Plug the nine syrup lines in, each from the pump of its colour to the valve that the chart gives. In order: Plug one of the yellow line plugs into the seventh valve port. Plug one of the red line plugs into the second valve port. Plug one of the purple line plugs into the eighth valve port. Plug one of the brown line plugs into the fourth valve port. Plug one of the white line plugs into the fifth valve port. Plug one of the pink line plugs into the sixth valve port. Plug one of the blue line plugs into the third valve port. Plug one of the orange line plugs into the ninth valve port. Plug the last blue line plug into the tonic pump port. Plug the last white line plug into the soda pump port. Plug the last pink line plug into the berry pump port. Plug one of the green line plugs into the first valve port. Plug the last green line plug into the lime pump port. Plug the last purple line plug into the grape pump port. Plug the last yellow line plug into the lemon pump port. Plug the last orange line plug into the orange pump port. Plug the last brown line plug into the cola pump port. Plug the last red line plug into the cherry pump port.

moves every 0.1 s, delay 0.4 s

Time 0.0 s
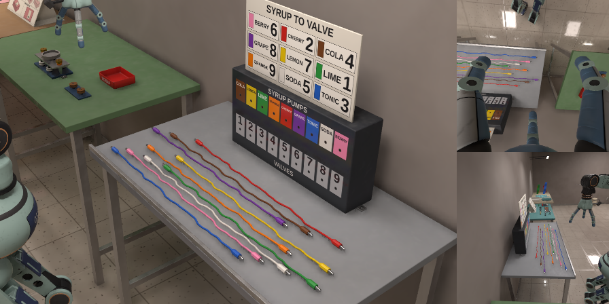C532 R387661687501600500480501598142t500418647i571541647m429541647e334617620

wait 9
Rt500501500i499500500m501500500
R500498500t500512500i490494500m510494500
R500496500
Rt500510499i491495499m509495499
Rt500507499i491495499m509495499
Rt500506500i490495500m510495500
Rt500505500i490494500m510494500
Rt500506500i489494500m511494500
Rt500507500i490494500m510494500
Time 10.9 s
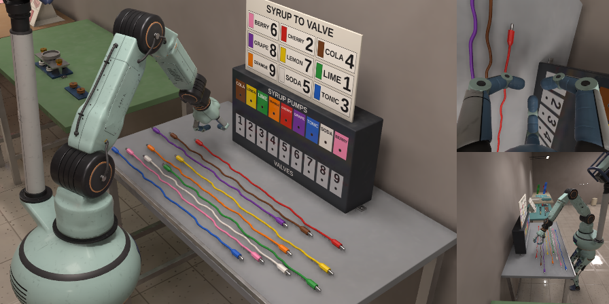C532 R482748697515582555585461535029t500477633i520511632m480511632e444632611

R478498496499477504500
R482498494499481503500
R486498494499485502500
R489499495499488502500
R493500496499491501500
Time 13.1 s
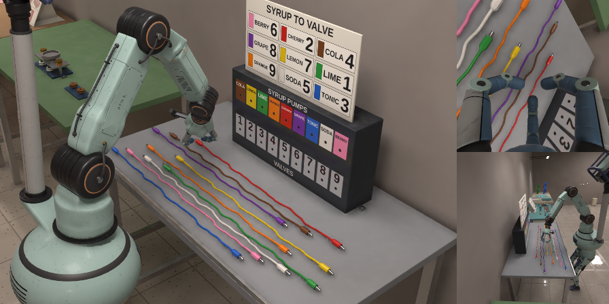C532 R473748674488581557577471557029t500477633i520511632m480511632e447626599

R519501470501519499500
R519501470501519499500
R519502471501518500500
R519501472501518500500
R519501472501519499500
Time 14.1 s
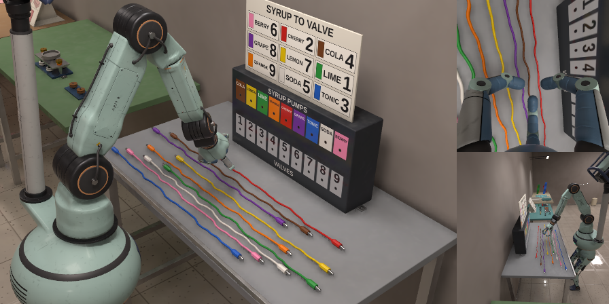C532 R495749642530578555595469492029t500477633i520511632m480511632e447621587

R519501472500519499500
R519501472500519500500
R520501472499519500500
R520500472499519500500
R521500472500519500500
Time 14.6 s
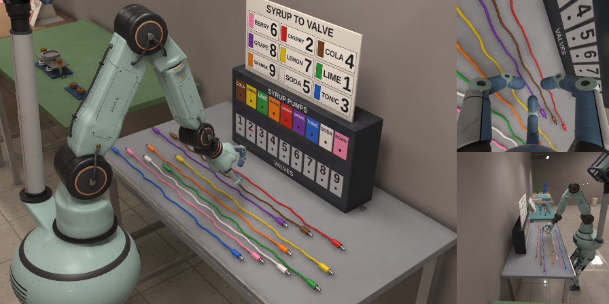C532 R507750626548578541586469459029t500477633i520511632m480511632e448621584

R521501472500519500500
R520501472499519500500
R520501472499519501500
R520501473500519501500
R521501473500519501500
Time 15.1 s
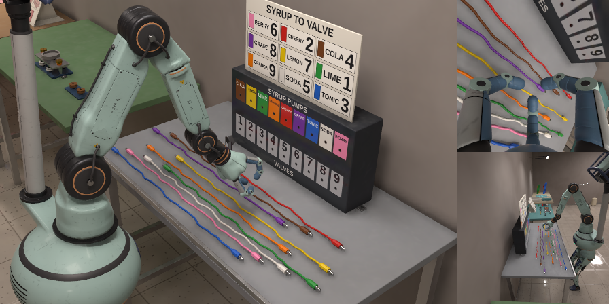C532 R518750610559578522567469432029t500477633i520511632m480511632e451621582

R521501472499519501500
R521501472500519501500
R520501472500519501500
R521501472500519501500
R521501472500519501500
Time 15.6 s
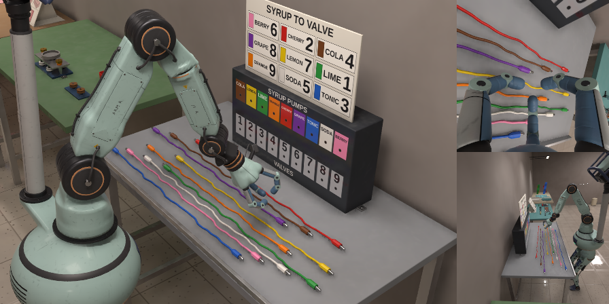C532 R529751594561579500539470413029t500477633i520511632m480511632e455624581

R521501473500518501500
R522500472500519501500
R522500471501519501500
R521500472501519501500
R520501472501519501500
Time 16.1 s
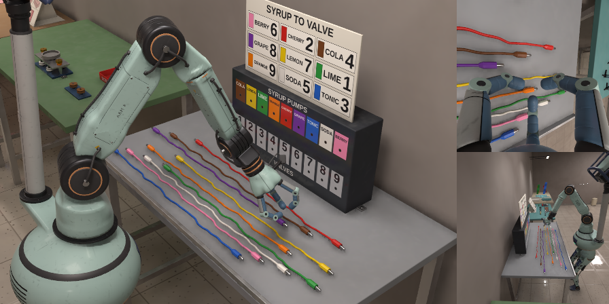C532 R540752578555581480508471405029t500477633i520511632m480511632e462628578

R521501471501519501500
R521502472501519501500
R520504474501518501500
R517511477501512501500
R514519481500505500500
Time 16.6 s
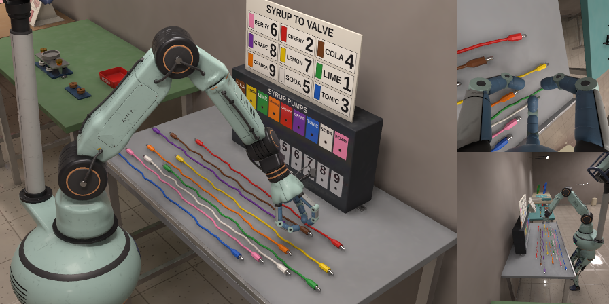C532 R552752561543583463474472407029t500477633i520511632m480511632e471634575

R509521488
R503517495
R500513499500500500500
R500510500
R501506500
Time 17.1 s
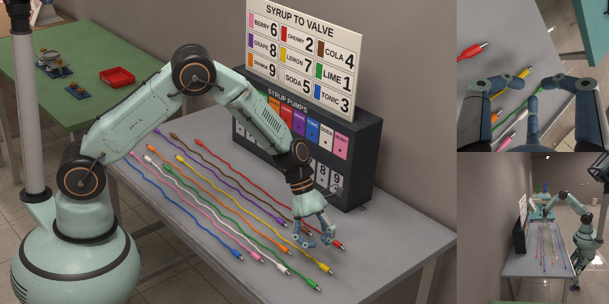C532 R560759549532584456455473415029t500477633i520511632m480511632e481644571

R500502500
hold
hold
hold
R501502500
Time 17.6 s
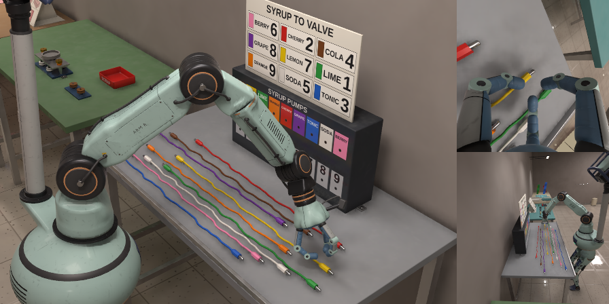C532 R561764548532584456455473415029t500477633i520511632m480511632e483646571

R501504500
R502505500
R502505500
R501505500
R501505500
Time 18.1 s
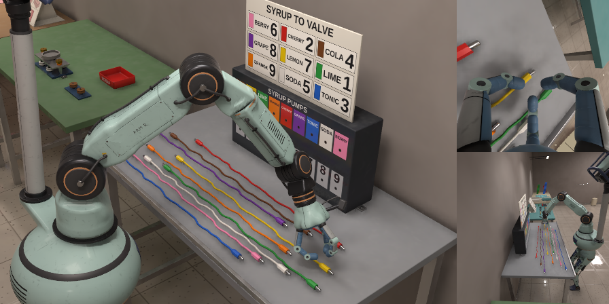C532 R561765548532584456455473415029t500477633i520511632m480511632e483647571

R501505500
R501506500
R501506500
R501505500
R501505500
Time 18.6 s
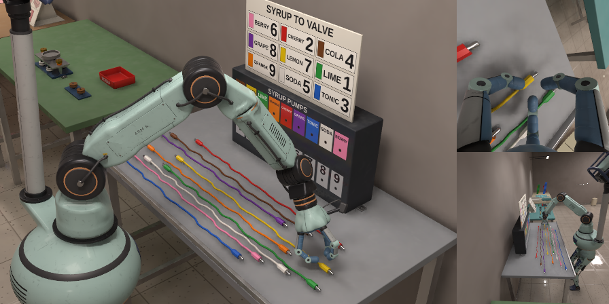C532 R562768548532584456455473415029t500477633i520511632m480511632e485649571

R501505500
R500505500
R500505500
R500505500
R500504501
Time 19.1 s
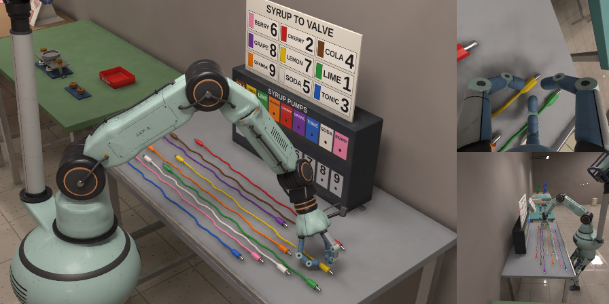C532 R562770548532584456455473415029t500477633i520511632m480511632e486651571

R500503501
R500503500
R500503499
R500503500
R500503500
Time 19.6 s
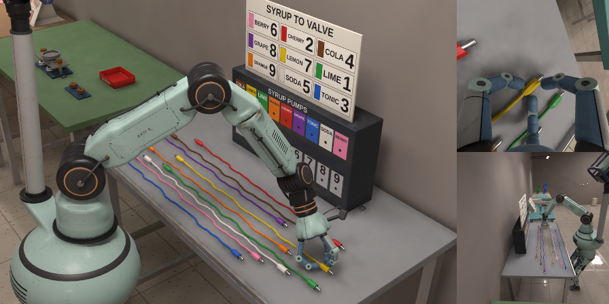C532 R562773548532584456455473415029t500477633i520511632m480511632e487653572

R500503500
R500502500
R500502500
hold
R500500500
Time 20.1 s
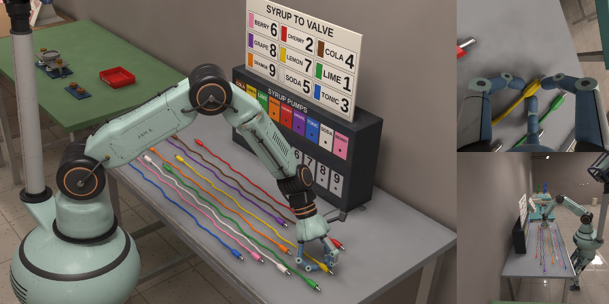C532 R562774548532584456455473415029t500477633i520511632m481511632e488654572

Rm499500501
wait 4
R500500499t500502500i498499500m502499500
R499500498t500505500i496498500m504498500
R500501498i496498500
R500502499t500504500i496498500m504497500
R500502500t500504500i498499500m504497500
R500503500t500504500i500500501m504497500
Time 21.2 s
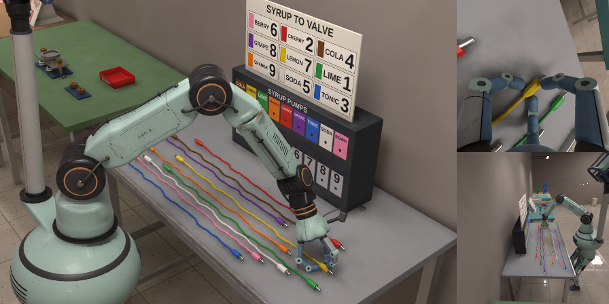C532 R562774548532584456455473415026t500479633i518510632m482511633e488653571

Rt500499500i499499500m501500500
R500504500t500501498i496498498m503498497
Rt500502497i494497497m504497496
hold
Ri495497498m502498498
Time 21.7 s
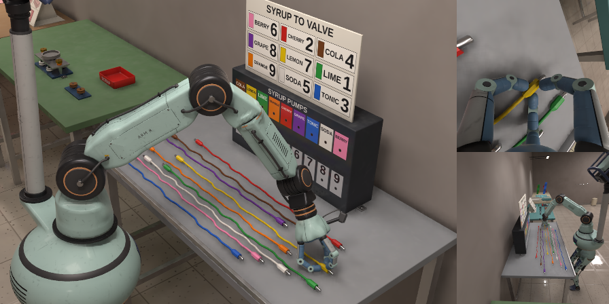C532 R562774548532584456455473415019t500484633i517510633m486509633e488654571

Rt500502499
Ri496498500
Rm502497499
R499502500499500500500
R498497500494500496500i498499501
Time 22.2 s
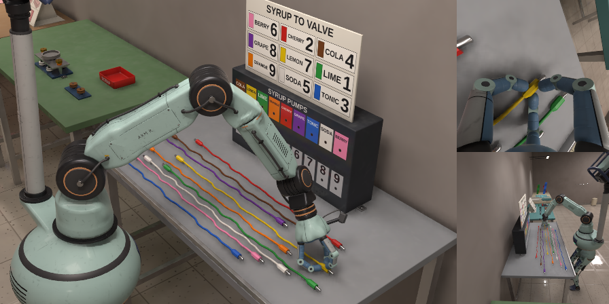C532 R562775548532584456455473415017t500483632i515509630m487508631e488654571

R498491501488500492500
R499487501485500490500t500504498i498499500m503496498
R499485502485500489500i498498499m504496497
R499485501485500488500t500505498i497498499m505495497
R499485501485499489500t500506497i497498498m506494496
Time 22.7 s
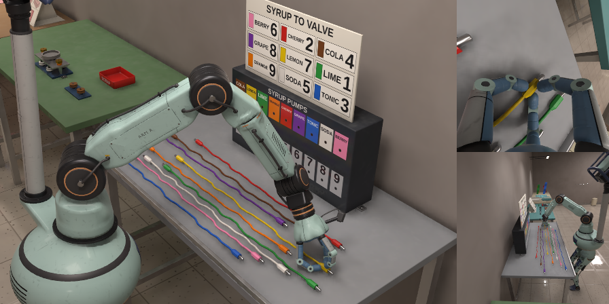C532 R562773547537578449454468417016t500483632i513508631m487508632e488654574

R498482504489495492500i497498498m507493495
R497479508494490495500t500507496i497498499m508493494
R496481515498485498500m508492493
R494487521500482501500i498499500
R493492526501482502500m508491493
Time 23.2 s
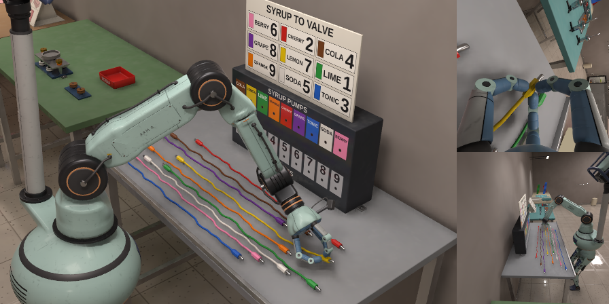C532 R562763548553554434449458425013t500484632i511506630m487508632e486654581

R493495530501482502500t500507495
R493497533501482502500
R493498533501482503500m508490492
R494498532501481503500t500509494i497499499m509489491
R494497532501481503500i496498498m510488490
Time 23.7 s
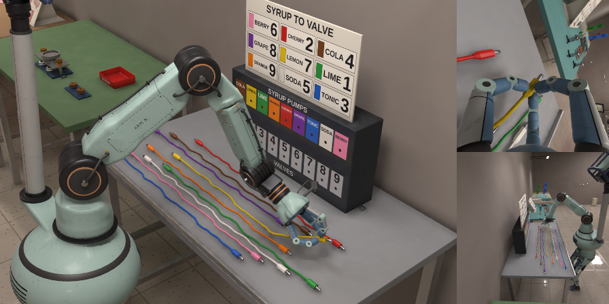C532 R560756561571554454475458413012t500484632i510506630m487508632e479644582

R493497533501482503500t500510493m511488489
R493497534501482502500
R494498533501481502500i497498499
R495498533501481503500
R494498533500481503500
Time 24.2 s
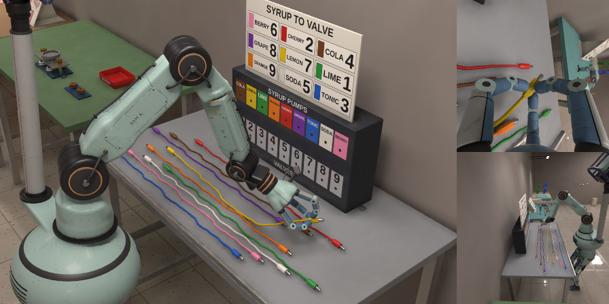C532 R556755580579558481508458409012t500484632i510505630m487508633e473639583

R494497533500481503500i498499501m511487489
R495497533500481503500
R495497532500482503500
R495497533500481503500
R495497533500481502500
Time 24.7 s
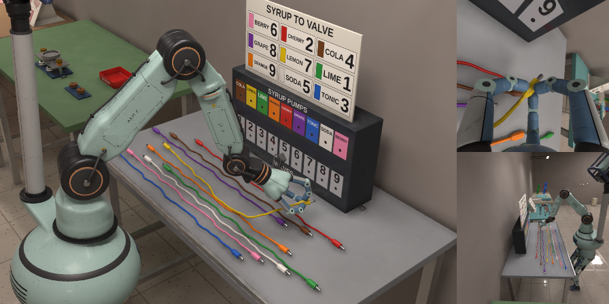C532 R553754599578562509541460418012t500484633i509505630m487508633e470635584

R495498533499482502500i499500501m511486488
R495500532499483503500
R496504531499486502500
R497508527500490501500
R502509521t500509493i502501502m510489490
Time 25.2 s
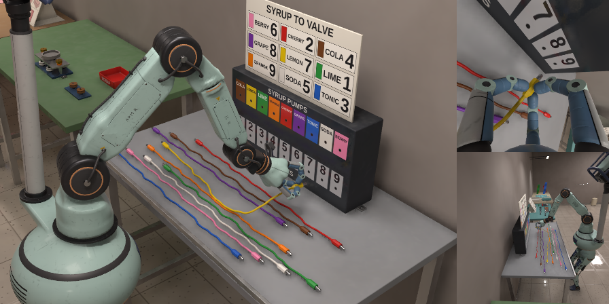C532 R549753618568566533568462437012t500484633i509505630m487507633e469634585

R508507514t500508494i503501502m508490492
R509504509
R508501506m509490491
R507500505
R506500504
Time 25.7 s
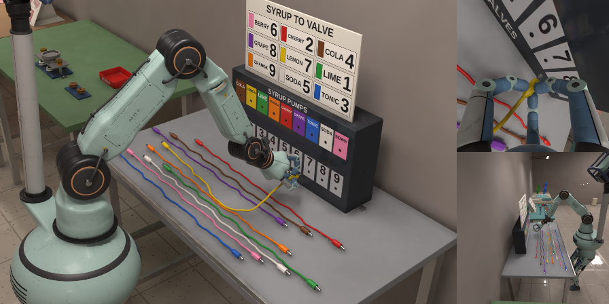C532 R549756631561568542577463449012t500484633i510506631m487508633e471639589

R504500503
R502500502
R501500501
hold
hold
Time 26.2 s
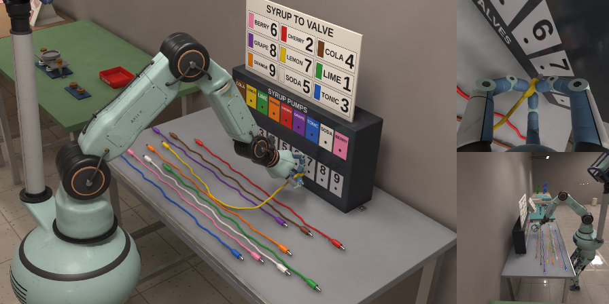C532 R553757634561567542577463449014t500484632i512506632m487508633e473640590

R502500502499500501500
R503501504499499502500
R502503505498499502500
R502503505498500502500
R503502504
R503502503499500501500
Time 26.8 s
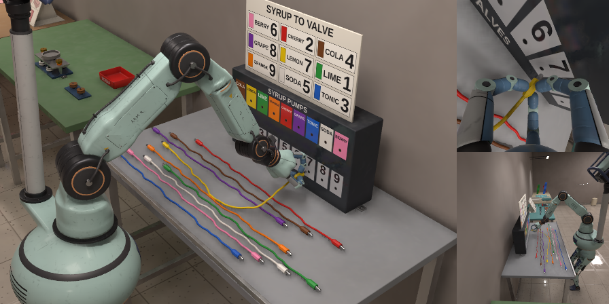C532 R554757635560568542578463449014t500484632i512506632m487508633e473641590

R503502502
R503501502
R502501501
R502500501
R503500502
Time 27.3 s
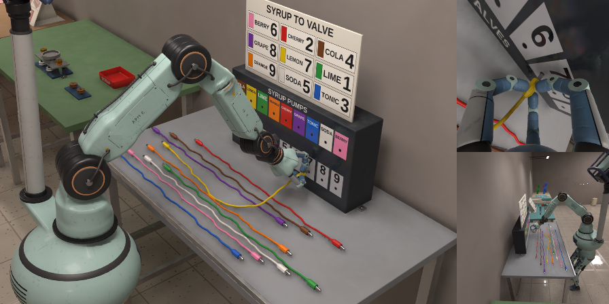C532 R555758637558571540579464450014t500484632i512506632m487508633e474642592

R503500502
hold
Rt500509494i498500500m510489490
R501500501t500510493i497500499m511488489
Rt500511492i496499498m512487488
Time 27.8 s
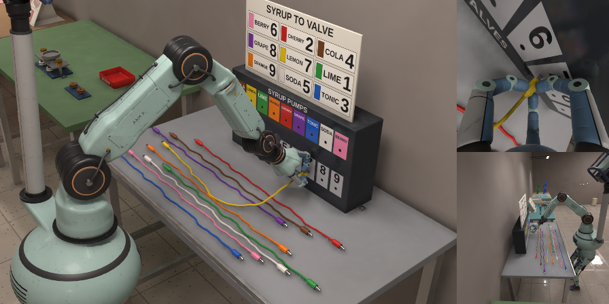C532 R556759638558571540579464450014t500484632i512506632m487508632e474643592

Rm511487489
R502500502501500499500t500510493
R503501503503500497500i497499499
R503501503505500494500
R504500503506500492500
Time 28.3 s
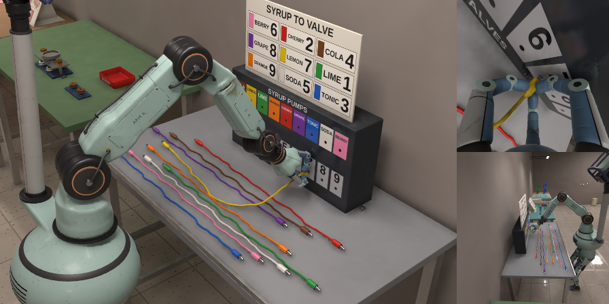C532 R556759638558571540579464450013t500484632i511507631m487508632e474643592

R504500503506500491500
R504500502506500490500i499499501
R504499502504500493500
hold
R503500502501500499500i501500501
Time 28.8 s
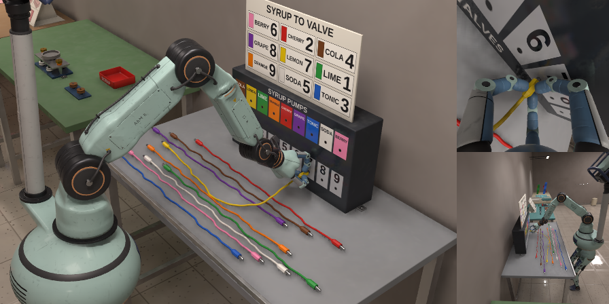C532 R557759639565561546575460447013t500484632i510506631m486507632e476646592

R503500502
hold
Rt500508495m509492492
R500500501t500503499m503497498
R498501499500500500500t500499500i501501500m499500500
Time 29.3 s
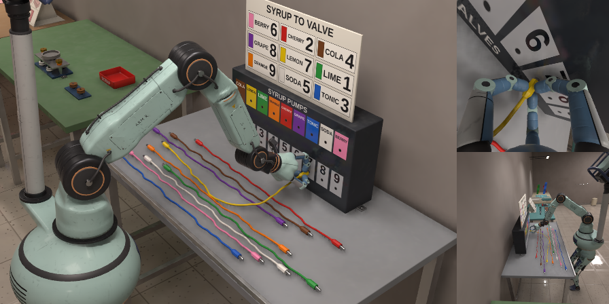C532 R557759639568556548573458446013t500484632i510506632m487507632e477647593

Rt500496500i503502500m497501500
R499502499500500499500t500494500i505503500m495502500
R499503499504499494500t500492501i508505500m493503500
R499503499508498489500t500496500m495503500
R499503499510498487500t500499500i505503501m498502500
R499503499511498486500
R499503498511498486500t500501500
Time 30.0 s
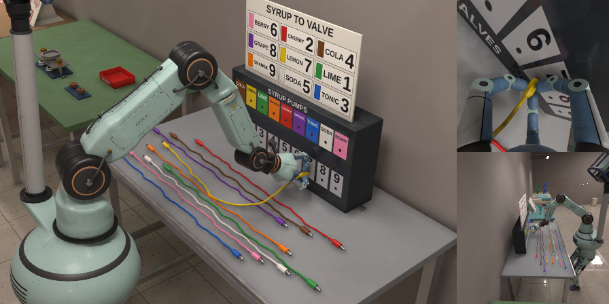C532 R557759639569554548572457446021t500479632i514508632m483509632e478648593

R499503498510498487500
R499502499506499491500
hold
hold
hold
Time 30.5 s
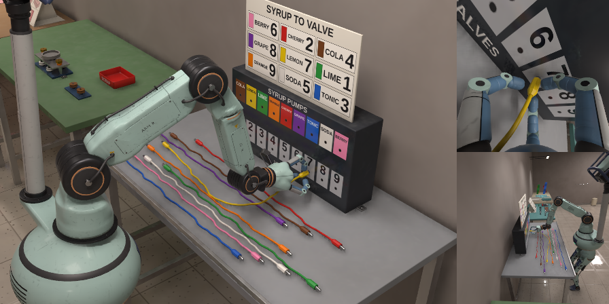C532 R556760638576527559563452440030t500477632i519511633m480511632e486661593

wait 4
R500499500t500505500i496497500m504498500
R500498500
Ri495497500m504498500
Rt500504500i495497500m504497500
Ri495498500m504497500
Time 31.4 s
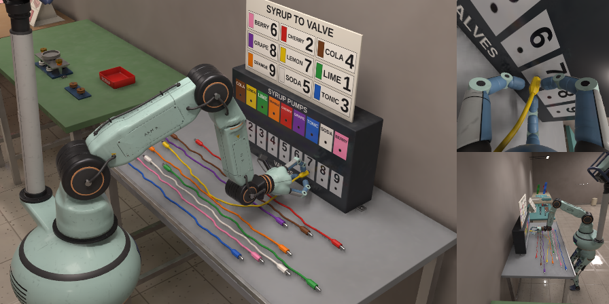C532 R556760638577521560561451438030t500477632i519511633m480511632e487663593

Rt500504500i495497500m504497500
Rt500504500i499500500m504498500
Rt500499500i499499499m501500500
R502501501t500503497i493496495m505497496
R503500502t500506495i489493492m509495493
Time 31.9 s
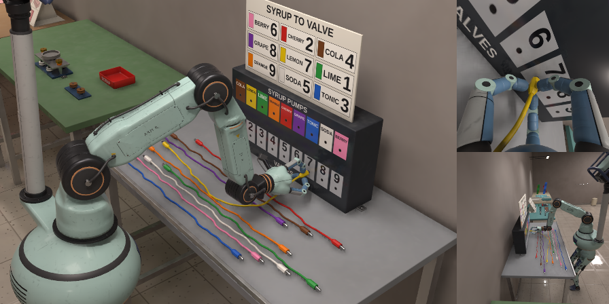C532 R556759638577521560561451438015t500484633i513507633m486508633e487662593

R503500502t500508495i488493491m510494492
R504501503t500508495i487493491m511494492
R505501504t500509495i486492490m512494491
R505501504m513494491
R506501505
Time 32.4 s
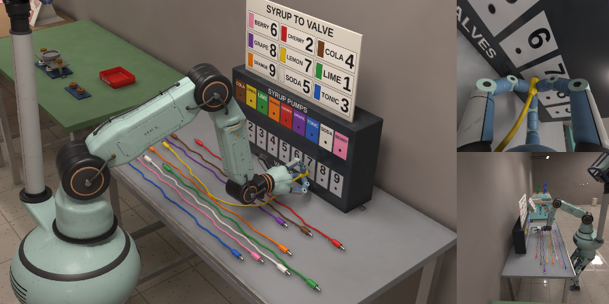C532 R557759638577520560561451438012t500485632i512507632m488506632e487662593

R507502505
R507502505
R508502506
hold
hold
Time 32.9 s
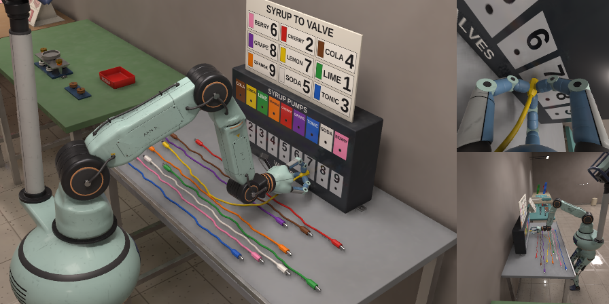C532 R557759639577520560561451438012t500486631i512507631m488506631e487663594

hold
R502502501t500504498i492496496m507496496
R500502500t500500501i499500500m501500500
R500502500t500498500i502501500m498501500
R500501500t500496500i503502500m496502500
R499496499t500493501i506504500m493503500
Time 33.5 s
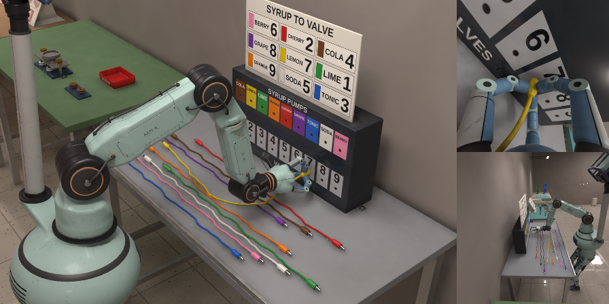C532 R558759640577520560561451438012t500486631i512507632m488506631e487663594

R496491497t500494500i507504500m494504501
R493485495t500496500i505503500
R490480492t500498500i502501501
R485477488
R481477488500499500500
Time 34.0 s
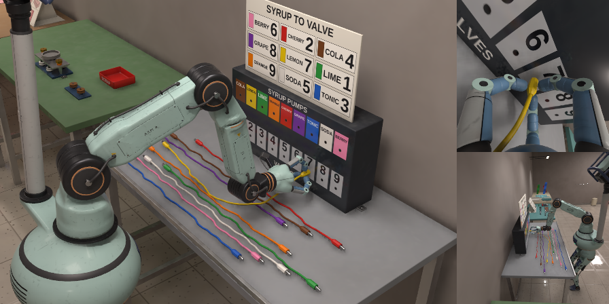C532 R557757639577521560561451438025t500479632i518510632m482510631e486661593

R478483502498493503500
R476489518496487505500
R475494525494484506500
R474497527494483506500
R474499527494483505500
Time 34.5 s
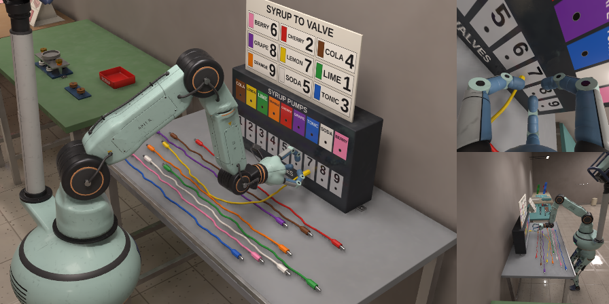C532 R548746636574523563565451441029t500477632i520512633m481511632e480648589

R474501527493483505500
R475502528492484505500
R475502528492484504500
R474504528492483504500
R474504527492483504500
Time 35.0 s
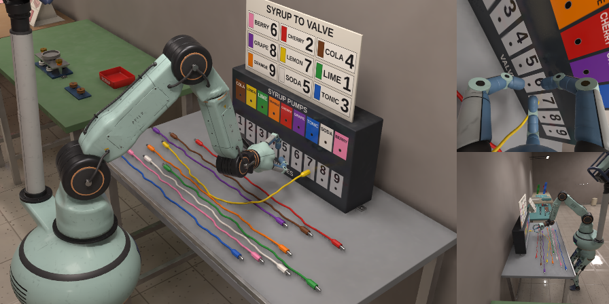C532 R533745650550537578583453469029t500477632i520511633m481511632e473641590

R474503528492483503500
R474503528492484502500
R474504529492484502500
R474504529492483502500
R474504528492484501500
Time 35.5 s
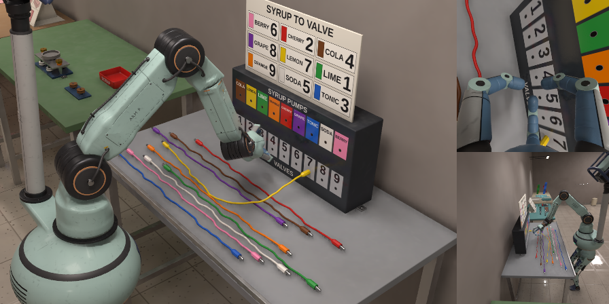C532 R518748665522552583590456503029t500477632i520511633m481511632e468638594

R474504528491484500500
R474504529491484500500
R474504528492484500500
R473504528492484499500
R474503528492484498500
